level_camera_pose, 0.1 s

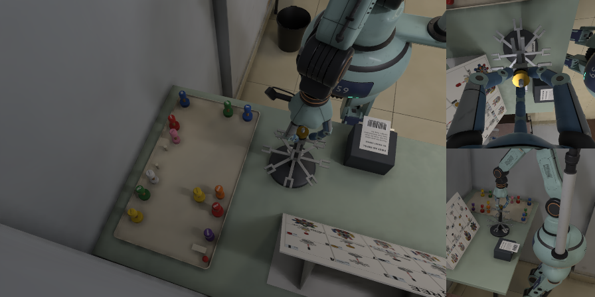R 150 683 385, 1 100 0, 81 -1 59, 30, tips 0 -23 147, 20 11 147, -21 12 147. Base. Camera 1677, -6 89 45, 100 7 0
R537671346501600500581499559030t500500500i500500500m500500500 B500500500

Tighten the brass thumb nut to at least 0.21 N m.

R537671346501600500581499559022t500505500i499500499m505497500
